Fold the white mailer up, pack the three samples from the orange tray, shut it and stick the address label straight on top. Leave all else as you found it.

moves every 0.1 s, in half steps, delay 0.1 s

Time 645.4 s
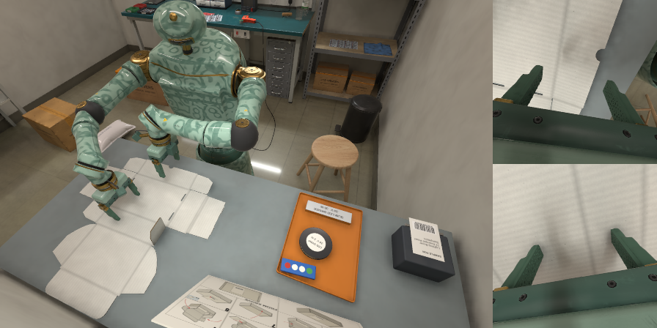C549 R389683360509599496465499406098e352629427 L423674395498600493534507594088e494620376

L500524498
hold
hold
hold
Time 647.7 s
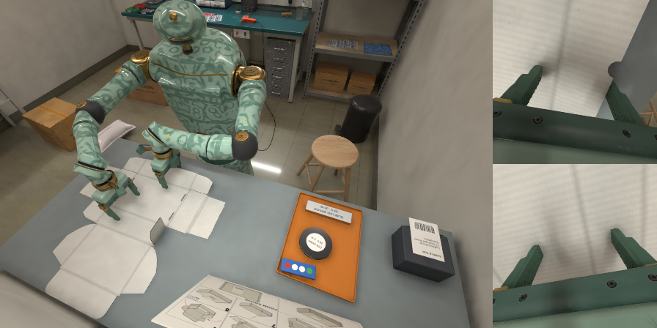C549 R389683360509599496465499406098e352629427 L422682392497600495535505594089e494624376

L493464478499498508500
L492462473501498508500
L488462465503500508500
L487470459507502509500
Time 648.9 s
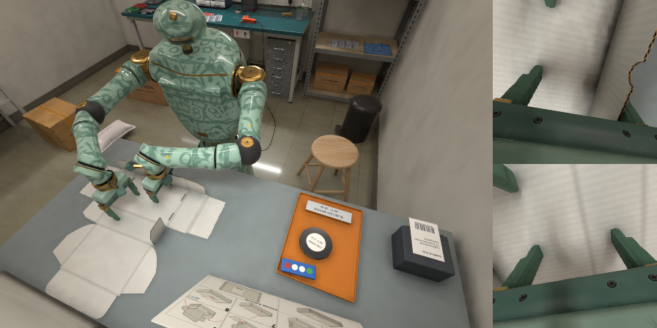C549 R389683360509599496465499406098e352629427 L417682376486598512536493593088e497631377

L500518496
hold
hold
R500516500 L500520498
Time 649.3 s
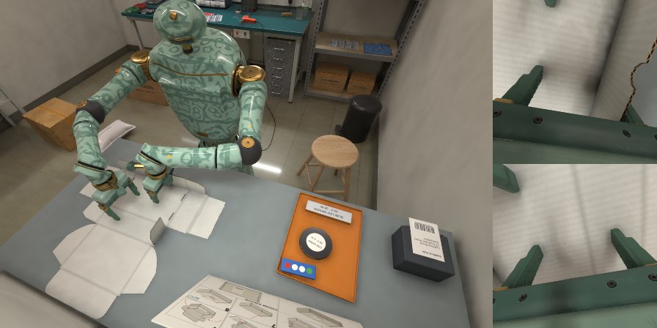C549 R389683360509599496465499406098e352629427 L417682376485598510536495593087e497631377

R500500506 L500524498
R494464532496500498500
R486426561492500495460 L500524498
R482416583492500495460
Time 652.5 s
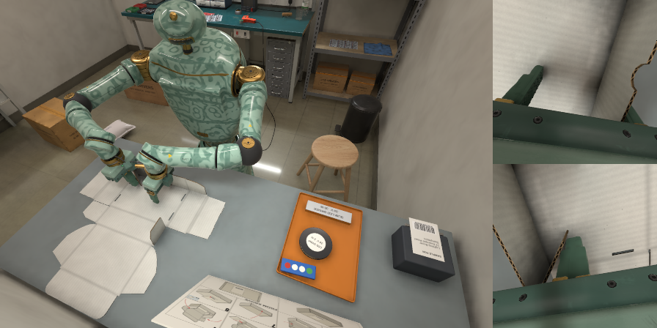C549 R388679378514599495461501408000e337628437 L417682376485598509535497593087e498631377

R456490467508554505540
R453490481508560505540
R455492483508562503540
R457494481506562502540
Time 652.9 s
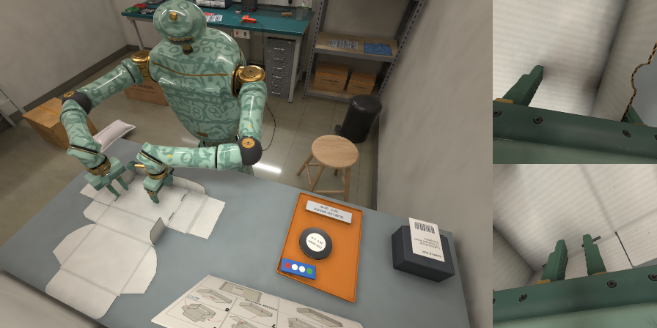C549 R381677372510599497433504425039e338624436 L417682376485598509535497593087e498631377

R459498479506562500539
R461500477506560500500
R461502477506560500500
R464502475506560500500
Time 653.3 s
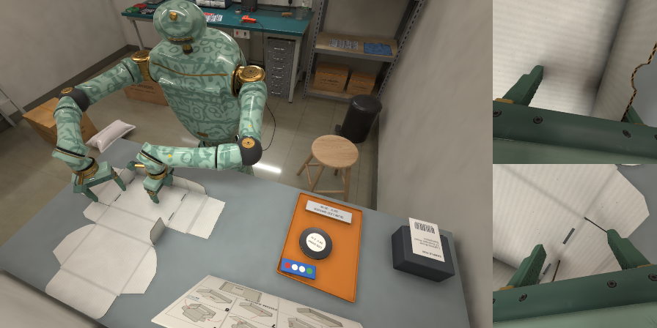C549 R372676368507600497407506463089e338620436 L417682376485598509535497593087e498631377

R466504474504560500500
R470508472504560500500
R474512470504560498500
R480524473504550498500
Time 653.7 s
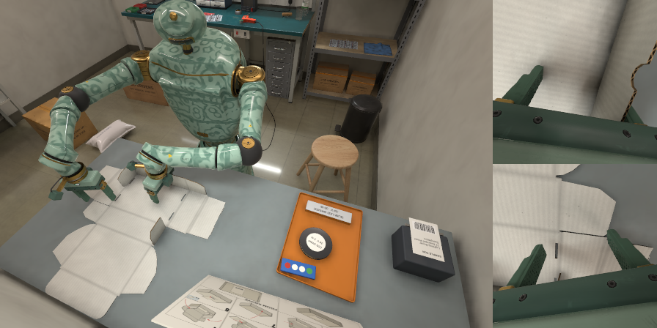C549 R365677363506600498400506507089e340619434 L417682376485598509535497593087e498631377

R485534479502536500500
R493534487500520500500
R498526494
R500514496
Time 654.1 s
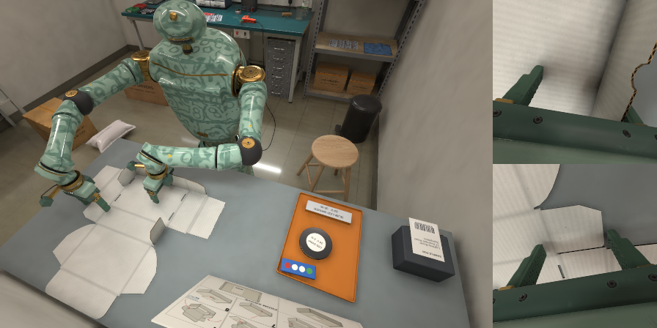C549 R362682359506600498406507535089e344621431 L417682376485598509535497593087e498631377

hold
R500508496
hold
hold
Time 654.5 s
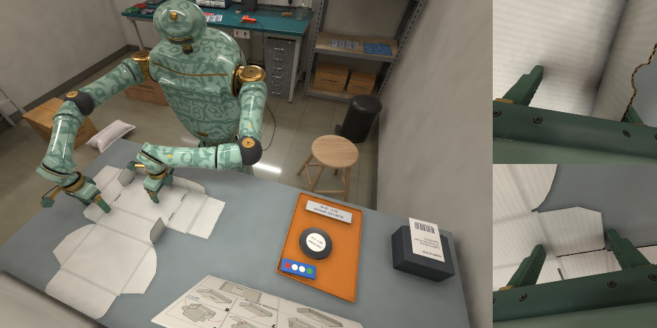C549 R362683359506600497407506535089e344621431 L417682376485598509535497593087e498631377

R504506494 L500524498
R509506491 L500526498
R513504489
R513502489
hold
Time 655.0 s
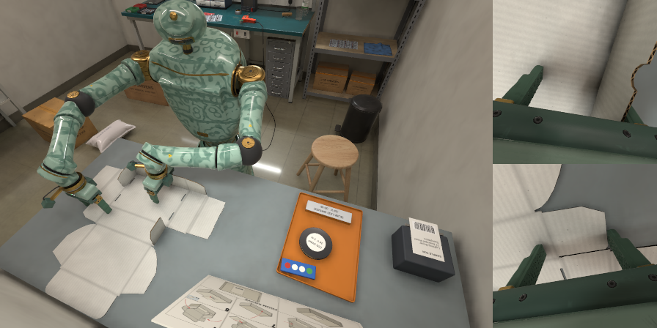C549 R363683358505600498407506535090e346621430 L417682376485598509535497593087e498631377

R509496493
R509488493
R511480493
R513474491
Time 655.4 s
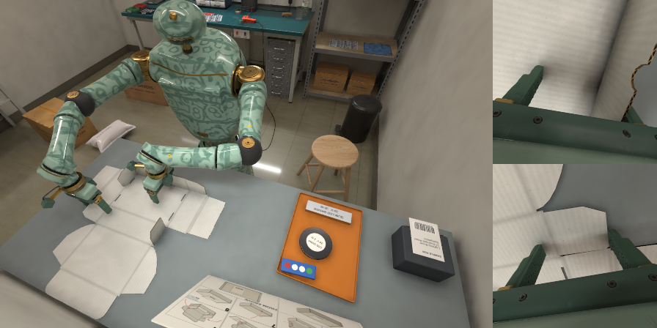C549 R363682358505600498407506535090e346621430 L417682376485598508535497594086e498631377

R517470491
R521466489
R525464488498498496487
R531464484499498492500
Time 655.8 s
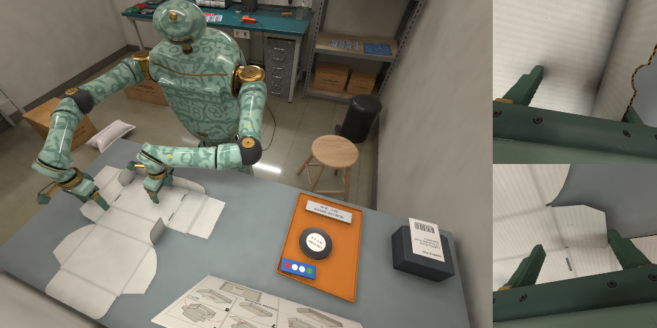C549 R365675358505600498407505535090e347617429 L417682376485599508535497594087e498631377

R539468483497498488477
R543484481495498488500
R550504477495498486481
R550518477495498484500
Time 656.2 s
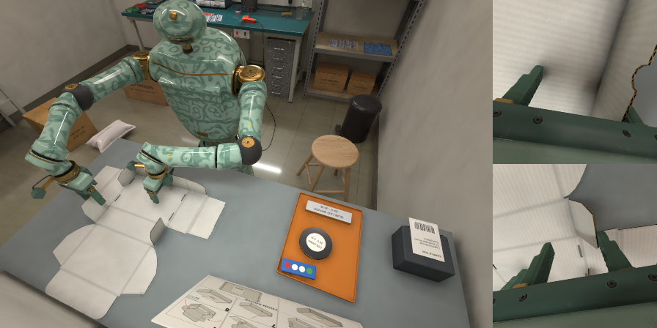C549 R370666356508600496407509535063e349613428 L417682376485599508535498594087e498631377

R546536477495498482489
R537548480495498482500
R529556484495500486500
R531548484495500488500
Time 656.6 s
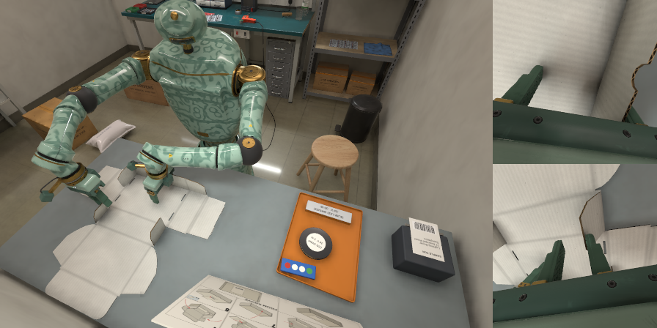C549 R380668352518598493408519534033e353616426 L417682376484598508535498593087e498632377

R531538486497498492500
R523542488
R513542491
R504526494
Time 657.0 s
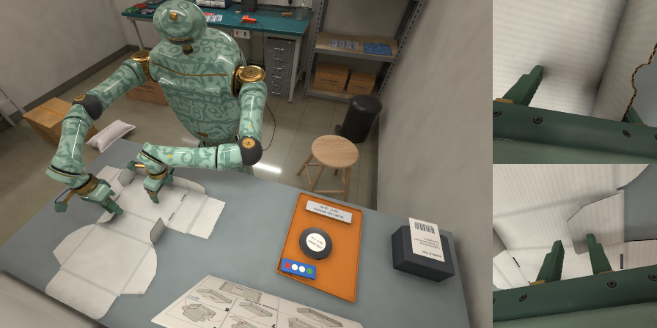C549 R386677350524597491409526533033e355622425 L417682376485598508535498593087e498631377

hold
hold
R469470508505500512500e492466501
R441442514510500525500
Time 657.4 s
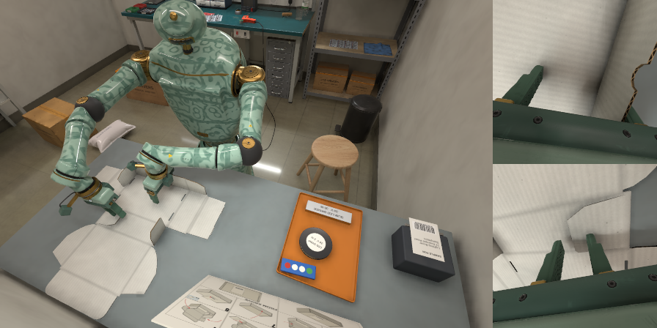C549 R386679350523597491409525533033e355621425 L417682376485598508535498593087e498631377

R430458501506502528500
R433502483502502524500
R438530470499500522500
R442534468497500520500
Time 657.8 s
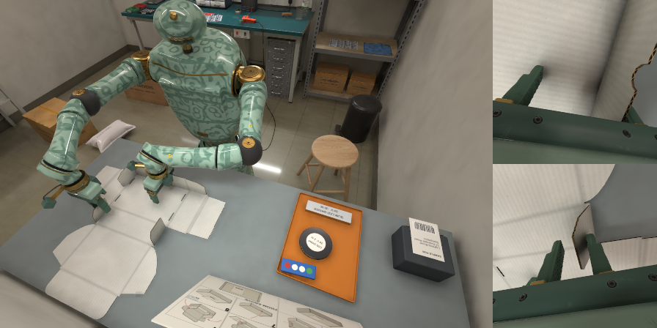C549 R372673349505600494406507535033e358617423 L417682376485598508535498593087e498631377

R465522478497500512500
R487510489
hold
R498504496500500502467
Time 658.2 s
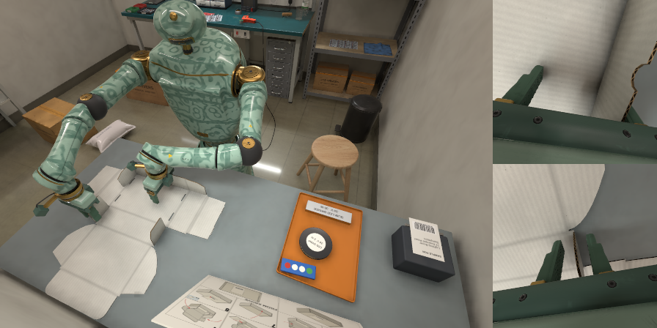C549 R367677346498600493406501534033e362619422 L417682376485598508535498593087e498631377

hold
hold
hold
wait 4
R496508496
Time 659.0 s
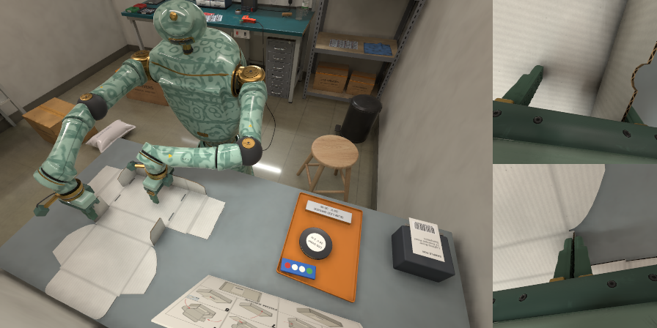C549 R367677346497600492406500534002e362619422 L417682376485598508535497593087e498631377

R496510494
hold
hold
R498504498500500500506
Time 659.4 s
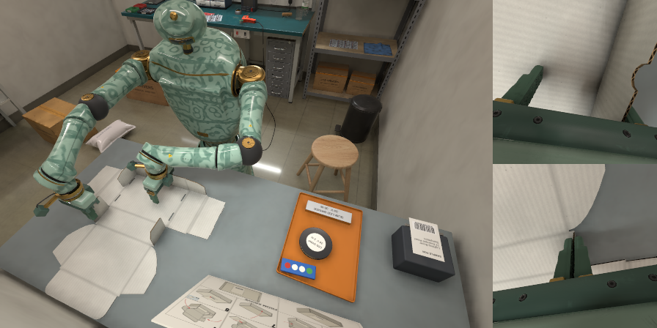C549 R367677346497600493406500534002e363619422 L417682376485598508535498593087e498631377

R500496502
R503484512502500500500
R508472523
R514468535500500500500
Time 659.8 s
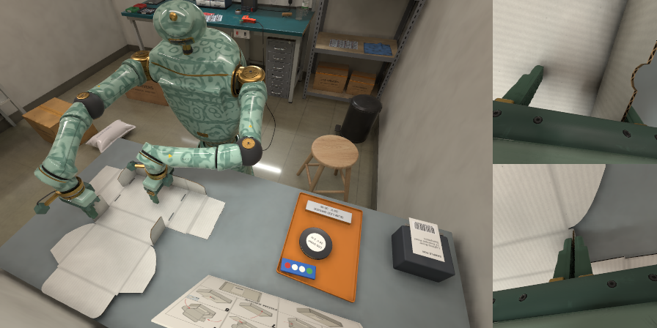C549 R367675347497600492406500534003e359618423 L417682376485598508535497593086e498631377

R515472545494500502500
R519480551488500503500
R518488555480500507500e431470547
R517498549463500516500e430478555
